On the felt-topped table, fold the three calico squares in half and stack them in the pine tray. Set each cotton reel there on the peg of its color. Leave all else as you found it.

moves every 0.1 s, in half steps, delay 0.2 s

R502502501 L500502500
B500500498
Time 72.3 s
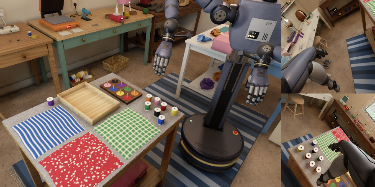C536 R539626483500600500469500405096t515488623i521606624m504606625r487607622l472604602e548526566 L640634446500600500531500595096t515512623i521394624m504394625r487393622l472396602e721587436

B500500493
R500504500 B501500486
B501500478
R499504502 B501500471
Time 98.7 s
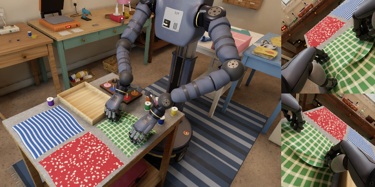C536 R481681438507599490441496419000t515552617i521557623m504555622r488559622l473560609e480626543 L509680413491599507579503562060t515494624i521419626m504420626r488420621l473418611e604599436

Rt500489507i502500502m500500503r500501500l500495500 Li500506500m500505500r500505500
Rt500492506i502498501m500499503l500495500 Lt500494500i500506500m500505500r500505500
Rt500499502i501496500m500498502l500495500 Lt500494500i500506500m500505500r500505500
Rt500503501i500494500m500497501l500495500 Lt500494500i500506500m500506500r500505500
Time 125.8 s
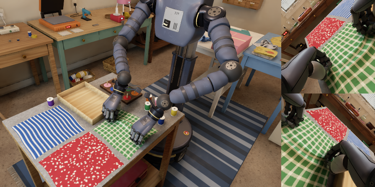C536 R477681439500600493449494414004t516541622i521559624m504562624r488558622l473560609e475621541 L508681410493600500582506557000t517449616i521443623m504444621r488440622l473439610e602600436

Rm500499500 Li500492503m500496502
Ri500499499 Lt500508502i500495501m500497501
Ri500499500m500498500r500499500l500499500 Lt500508502
Rt499498500m500499500 Lt500509502
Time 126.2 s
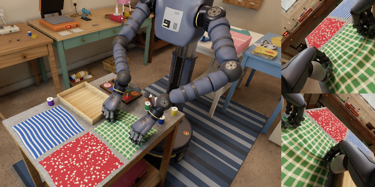C536 R477681438500600493449494414005t516540623i520559625m504560625r488556622l473558609e475621541 L508680409493600500582506557012t515464623i520436626m504438625r488437622l472435610e602600436

R500506500t499497501i500501501 Lt500509502m499498500
Rr500499500l500499500 Lt500510502i501502499m499499500
Lt500510502i500504499m500501500
Lt500510502
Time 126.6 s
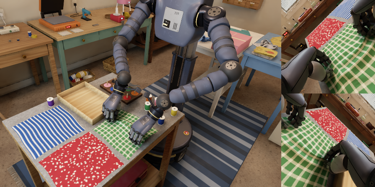C536 R477681438500600493449494414004t516540623i520559625m504559625r488555622l473557609e475621541 L507680409493600500582506557016t515466623i521433626m504436625r488436622l472435610e602600436

Rt500496501 Lt500510502i500502500
Lt500510502
R500504500t499494502i501502500m500501501r500502500l499502500 L504510501
R500502500t499491502i501505500m500505501r500508500l499507500 L504508501t500510502
R500498500t499488501i500507500m500507500r500512500l498511500 L504504501
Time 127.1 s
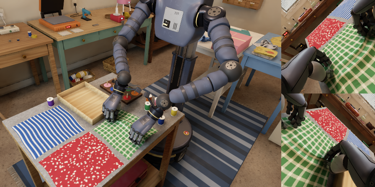C536 R477681438500600493449494414004t516540623i520559625m504559625r488555622l473557609e475621541 L507680409493600500582506557016t515468624i521437626m504437625r488436622l472435610e602600436

R500496500t500489501i500506500m500506500r500509500l499510500 L504500501
R500494500t500491500r500506500l501506500 L504498501t499506501
R498490499t500497500l501503500 L502494501t499506500i500497500m500497500r500497500l500497500
R498490499t500491500i500509500m500509500r500510500l501510500 L500490500t500510499i500489500m500489500r500489500l501490500
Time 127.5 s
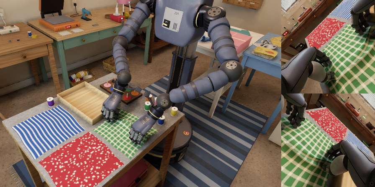C536 R477680438500600493449495414023t515528624i521566625m504566625r488566622l471568609e475621542 L508680410493600500582505557023t515475626i521437626m504437625r488436622l472435610e602600436

R500490500t500484500i500517500m500516500r500515500l500517500 L500490500t500513499i500481500m500482500r500483500l500482500
R500492500501502498500t500484500i500517500m500517500r500513500l500516500 L500492500501496498500t500518499i500476500m500477500r500477500l500480500
R499494498502504499500t500489500r500511500 L500494500501494498500t500518499i500478499m500480500r500481501l500481497
R499496498502504499500 L501496498503492497500i500486499m500485499r500485500l501489497
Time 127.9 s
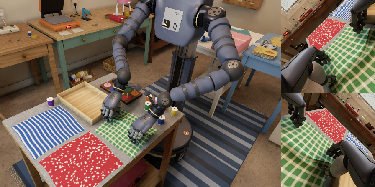C536 R477677439501600494448495415053t515513624i521582626m504581625r487580622l472585610e474621542 L508677409494600500581505558056t515490625i521418626m504419626r487419622l472417610e603598436

R497496497502506499500 L503496497503490497500l500493497
R495496497504506499500 L503496497501490496500i500498500m500496500r500496499
R495496497502504499500 L505498497501490496500l499495498
R497500497502504499500
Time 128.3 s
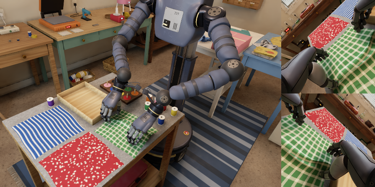C536 R476676438502600496445497417063t515508624i521585625m504585625r487586622l472588610e474619540 L509676409496600501577502564083t515503624i521404625m504404625r487404622l473407608e603598436

R497502497 L502502499
R497502497 L505502497500498500500
R495504497 L507504496
R495504497 L505504497
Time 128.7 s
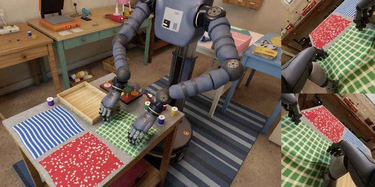C536 R475675437502600497443499418063t515508624i521585625m504585625r487586622l472588610e475619539 L509676408497600502575501566084t515503624i521404625m504404625r487403622l472404607e603598436

R497504497 L505506497
R496506499 L503508497
R498510499 L502510499
R500512500 L500512500
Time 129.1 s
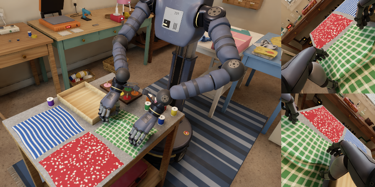C536 R474676437502600497443499418063t515508624i521585625m504585625r487586622l472588610e475618538 L510676408497600502575501566084t515503624i521404625m504404625r487403622l472404607e604598436

R500514500 L499514502
R500516500 L499514502
R500516500 L498512499
R500512500 L498510499
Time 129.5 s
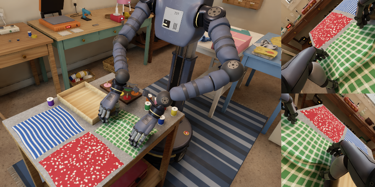C536 R474678437502600497443499418063t515508624i521585625m504585625r487586622l472588610e476619538 L511678408497600502575501566084t515503624i521404625m504404625r487403622l472404607e603599436

R500508500 L500510500
R500506500l500501500
hold
hold
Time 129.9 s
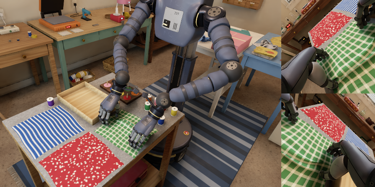C536 R474680437502600497443499418063t515508624i521585625m504585625r487586622l473588609e477619538 L510680408497600502575501566084t515503624i521404625m504404625r487403622l472404607e603600436

Rl500499500
Rl500498500
Rl499499499 L502500501495500505500
Rl499501499 L503496503491500510500t500497500i500503500m500503500r500503500l500501501
R502502499 L503496505494500509500t500494501i500503501m500501500r500506500l500504502
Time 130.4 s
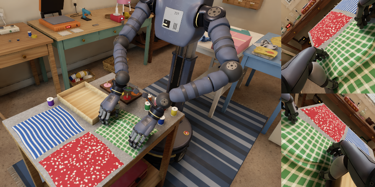C536 R474680437502600497443499418063t515508624i521585625m504585625r487586622l473587609e477619538 L510680407496600501575502566084t515503624i521404625m504404625r487403622l472404607e603600436

Rl499502500 L503498505497500505500t500497500i500503500m500502500r500502500l500502501
Rl499500500 L503502503t500495500i500503500r500505500l500504502
L505502503t501487500i500507500m500504500
R501502498l500499501 L505502503t500497500i500504500m500505500
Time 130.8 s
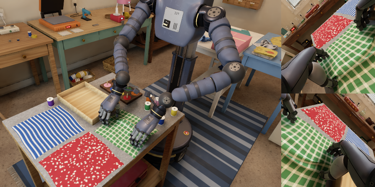C536 R475680437502600497443499418063t515508624i521585625m504585625r487586622l472589609e477619538 L511679408491600497574509566077t515498625i521408626m504406625r487407622l472407608e606602437

Rl500501501 L505504505t500498500i500504500m500505500r500504500l500503501
Rl500500501e492492498 L503504505i500502500m500505500
L503504505t500495500i500503500m500501500r500505500l501504500
R501502498l500501500 L503502503t501482499i500509500m500503500l501504500
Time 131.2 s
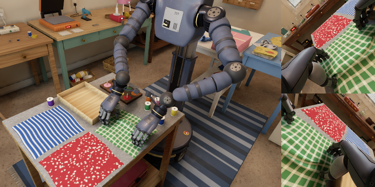C536 R475680436502600497443499418063t515508624i521585625m504585625r487586622l472589609e477619538 L512679409491600497574509566065t515492625i521413625m504411625r487413622l472411609e608602438

L503502503501500498500t500499500i500501500m500501500r500503500
L502504501504500493500t500489498i500507499m500507499r500506500l500505500
L498506499509500490500t499508500i500497500m500503500r500499500l500499500e482478489
Li500498500
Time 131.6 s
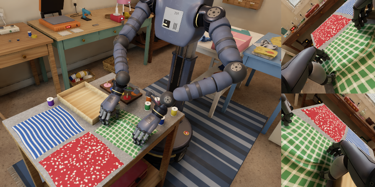C536 R475680436502600497443499418063t515508624i521585625m504585625r487586622l472589609e477619537 L513679410492600497574508566053t515484624i521418626m504414625r488417622l473415609e608602438

hold
L502504501r500499500l500499500
R502502501
hold
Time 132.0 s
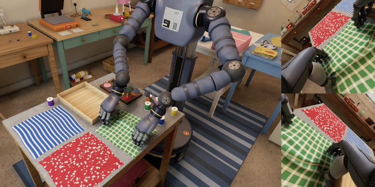C536 R475680436502600497443499418063t515508624i521585625m504585625r487586622l472589609e477618537 L513680410496600501575502566057t515489624i521417625m504417625r487416622l473414609e605600437

hold
R500506500 L500506500501500498500
R500508500 L500510500
R501510498 L500514500
R501512498 L500518500
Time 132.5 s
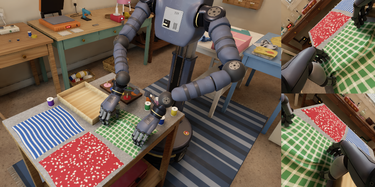C536 R475680436502600497443499418063t515508624i521585625m504585625r487586622l472589609e477619537 L513680410497600501575502566058t515490624i521417625m504417625r487416622l473414609e605600436

R501514498
R498514499500500500500t501503500i500498500m500498500r500497500l500499500 Lt501497500i500502500m500502500r500502500l500502500
R498514499t501508500i500496500r500494500l500493500 Lt501493500i500503500r500506500l500507500
Rt502517499i500492500m500495500 Lt501486499i500507499m500504499r500506500
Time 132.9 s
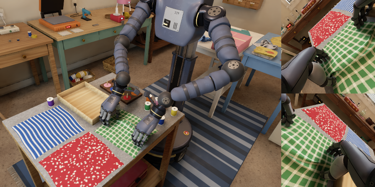C536 R475680436502600497443498418063t514508624i521585625m504585625r487586622l472589609e478618537 L513680410497600501575502566059t514490624i521417625m504417625r487416622l473414609e604600437

Rt503531496i499486499m500491499r500496500l500496499 Lt502475497i500511499m500507499r500505500
Rt504540490i499481497m500487498r500496500l500498499 Lt504463492i499516497m500510498r500503500l500502500
Rt503531491i500482497m500487498r500492500l500493500 L499516496t504463490i499515497m500510498r500504500l500504500
R499512498t501513496i500489498m500489499r500490500l500491500 L499514498t502480494i500511498m500510499r500508500l500508500
